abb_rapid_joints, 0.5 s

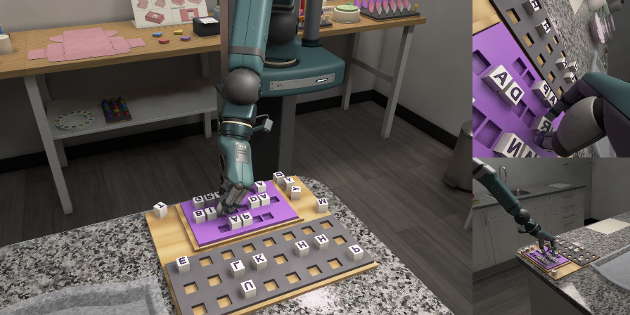R joints 32 33 112 -4 -37, 537 -311 42, -9 -38 -92, 100 -5 -7, 7, tips 16 30 124, 15 61 126, 7 43 68. Torso joints 682. Base. Camera 1143 -484 561, -80 26 -54, 31 95 0
MoveAbsJ [32.2,33.4,111.9,-4.2,-37.4], vmax, fine, tool0;
g_MoveTo 7.3;
Set_thumb [16.0,30.1,124.1];
Set_index [15.3,61.3,125.6];
Set_middle [6.7,43.5,68.3];
Set_torso [681.6];
Set_base [0.0,0.0,0.0];

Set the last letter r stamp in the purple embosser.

MoveAbsJ [32.6,35.5,105.9,5.7,-36.5], vmax, fine, tool0;
g_MoveTo 0.0;
Set_thumb [16.0,32.8,123.4];
Set_index [16.2,57.3,125.1];
Set_middle [6.7,43.4,68.1];
